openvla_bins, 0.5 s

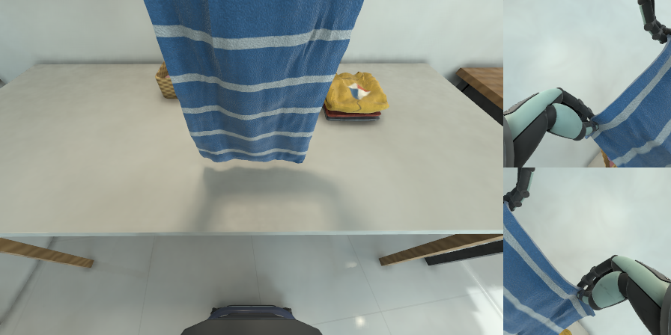R 97 -251 117, -7 9 99, -11 -99 9, 0, tips 12 35 103, 19 46 105, 3 46 104. L -93 -251 116, 7 9 99, -12 99 -8, 0, tips 14 -36 104, 18 -48 105, 4 -45 104. Base. Head 0 34. Camera 399, 0 -58 -81

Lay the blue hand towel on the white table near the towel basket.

129 152 122 114 131 129 0 128 128 128 128 128 128 128 128 128 128 151 122 114 126 129 0 128 128 128 128 128 128 128 128 128 128 128 128 128 128
